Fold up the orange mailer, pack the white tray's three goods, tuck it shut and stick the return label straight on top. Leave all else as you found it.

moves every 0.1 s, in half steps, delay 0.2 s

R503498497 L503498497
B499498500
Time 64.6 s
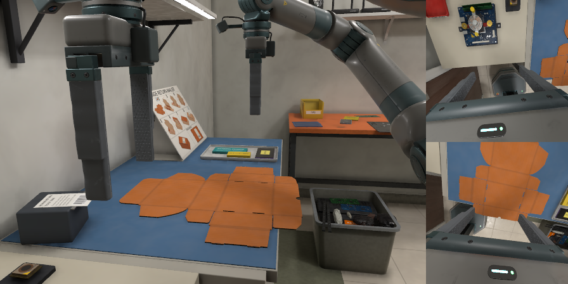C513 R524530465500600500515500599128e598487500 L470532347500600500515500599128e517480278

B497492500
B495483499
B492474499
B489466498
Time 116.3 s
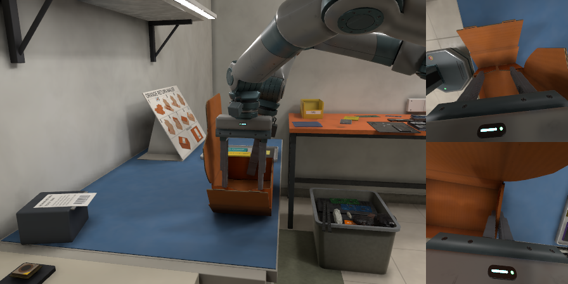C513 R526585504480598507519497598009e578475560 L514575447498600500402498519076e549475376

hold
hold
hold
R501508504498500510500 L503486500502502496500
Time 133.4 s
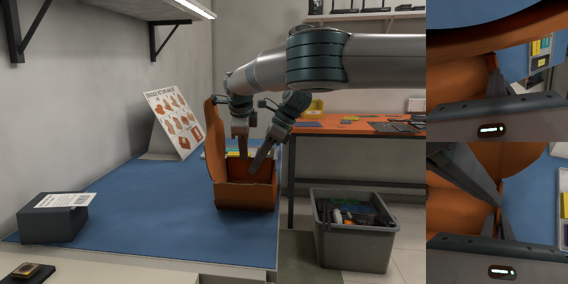C513 R526585509451587509519500598016e581481571 L521573508509589545517454587000e543499399

hold
R503500503
R503500503
hold
R503500503
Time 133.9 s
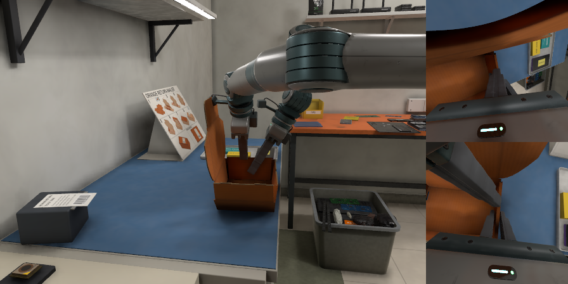C513 R526585509451587509519500598016e582481571 L521573508509589545517454587000e543499399

hold
hold
hold
R503500497500496500500 L503500497
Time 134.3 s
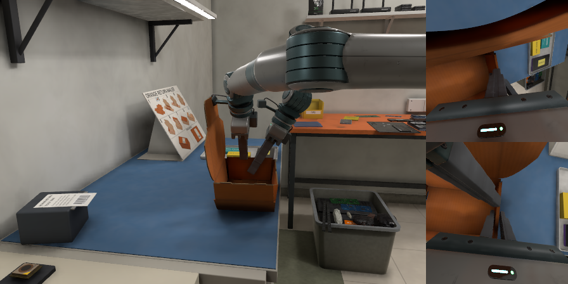C513 R526585509451587509519500598016e582481571 L521573508509589545517454587000e543499399

R504500496501494501495 L503498497
R504500496501494501500
R503500497500496500497
R501498499500498500500
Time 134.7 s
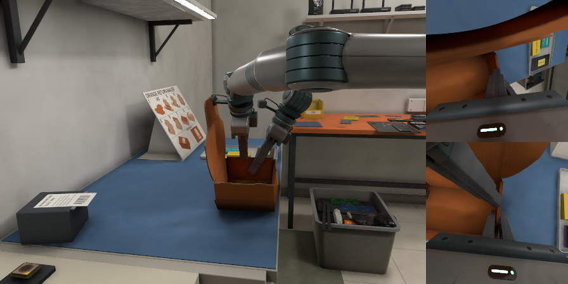C513 R527585509450586508517500599012e582481572 L521573508509589545517454587000e543499399

R501498499500500500497 L501498499
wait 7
R502498496 L502498496
hold
hold
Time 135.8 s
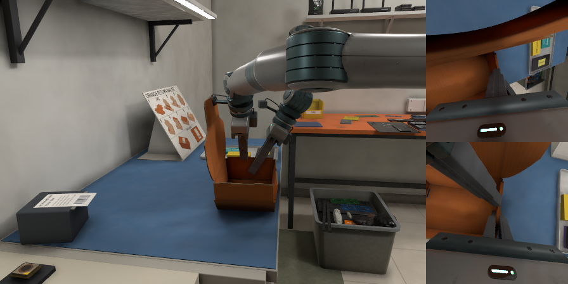C513 R527585509450586508516500599009e582481572 L521573508509589545517454587000e543499399

hold
R501498499
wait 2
L501472499
L499446496500498500510
L498420474499492499508
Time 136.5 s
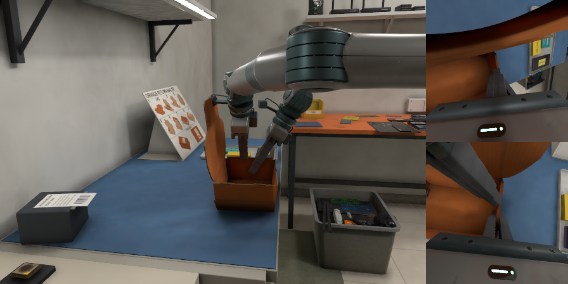C513 R527585509450586508516500599009e582482572 L521573508509589545517454587000e543499398

L502416452494482497512
L502436438492470494500
L499464438489462491515e508450462
L497486440488456490500
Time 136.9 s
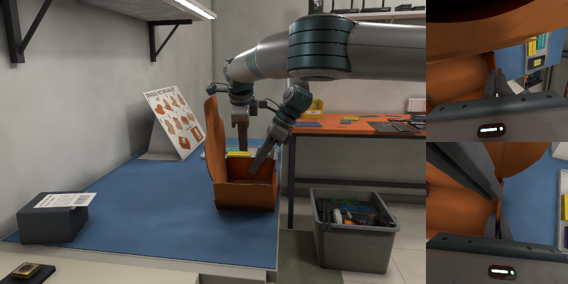C513 R527585509450586508516500599009e582482572 L520563505508589544513455588007e543492395

L496494443488454490509
L496496443488454490500
L497496440488454490508
L495496442488454490500
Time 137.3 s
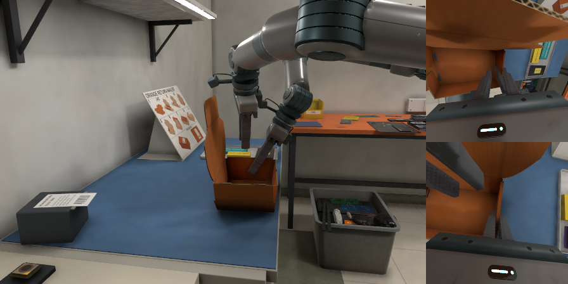C513 R527585509450586508516500599009e582482572 L520558495502592540490461591031e545484388

L498498442488454490509
L498496442488452490500
L498498442486452491509e510468485
L498496442486454491500e510468488
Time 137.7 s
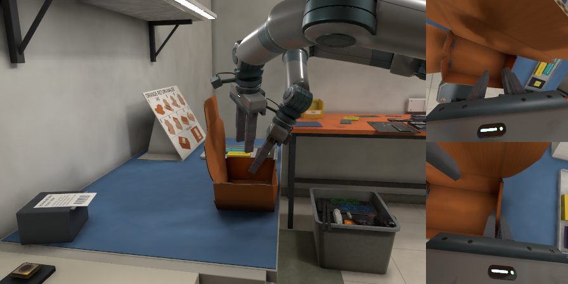C513 R527585509450586508516500599009e582482572 L519558485498594534463468587048e547479383

L498496442486454491508e509474489
L498496442488454490500e509476489
L498498442488454490508
L499500443488454490500
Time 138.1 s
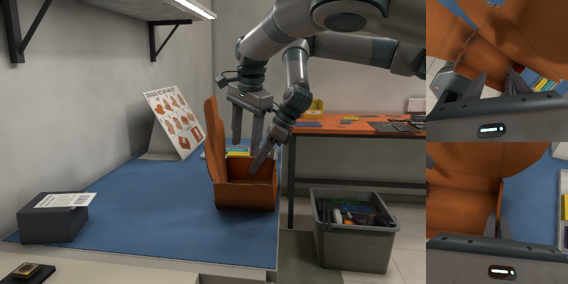C513 R527585509450586508516500599009e582482572 L518558476495597526440477576065e548473380

L499504446488454490507
L498512448488452490500
L496520449486452491507
L498524450486454491500
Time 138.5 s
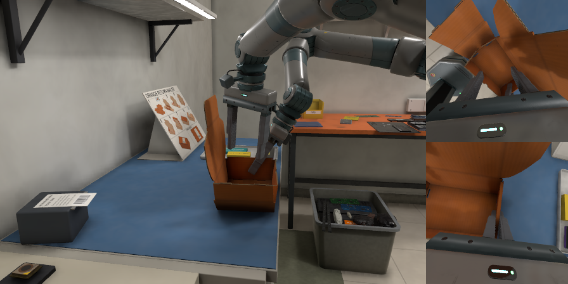C513 R527585508450586508516500599009e582482572 L518558467496598518420486559080e550470377

L497526453486454491507
L499524455488456490500
L497522459489460491500e498502507
L498516469492470494500
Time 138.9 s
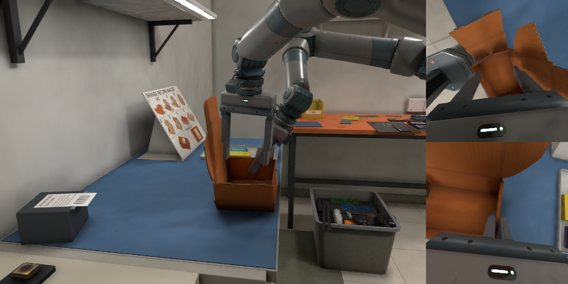C513 R527585508450586508516500599009e582482572 L517562458498600509407494536094e550469377

L501510480494482497500
L502504490
L503500494499496499500
hold
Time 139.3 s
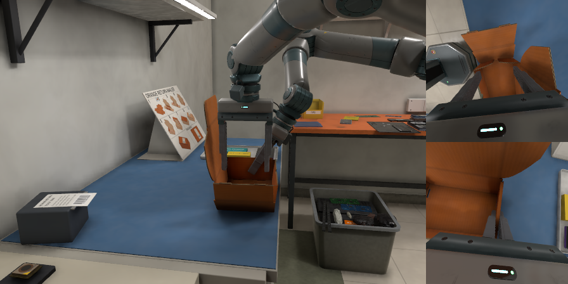C513 R527585508450586508516500599009e582482572 L516565453501600504402500517094e551469377

hold
hold
R501504499 L502524496496500501500
R500508497 L500546492493502504497
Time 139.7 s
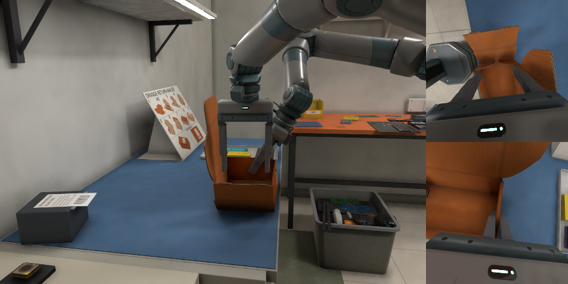C513 R527585508450586508516500599009e582482572 L517565452501600504401501516094e551469377

R500514497 L500560492493502504500
R499520499 L500556494
R499524499 L500546497
R496528498 L500538500
